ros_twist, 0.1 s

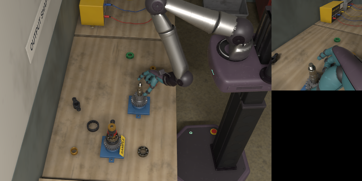R 438 -14 162, 65 13 -74, 21 -98 1, 57, tips 15 -2 124, 15 96 125, 6 43 72, -10 40 63, -22 40 56. Base. Camera 576 1091 1536, -6 -62 -78, -100 7 2

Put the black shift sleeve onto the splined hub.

twist: {linear: {x: 0.171, y: 0.087, z: 0.095}, angular: {x: -0.02, y: -0.02, z: 0.39}}
gripper: {position: 0.057}
thumb: {thumb_x: 0.000, thumb_y: 0.000, thumb_z: 0.000}
index: {index_x: 0.000, index_y: 0.000, index_z: 0.000}
middle: {middle_x: 0.000, middle_y: 0.000, middle_z: 0.000}
ring: {ring_x: 0.001, ring_y: 0.001, ring_z: 0.013}
little: {little_x: 0.000, little_y: 0.000, little_z: 0.000}
cmd_vel: {linear: {x: 0.000, y: 0.000}, angular: {z: 0.00}}
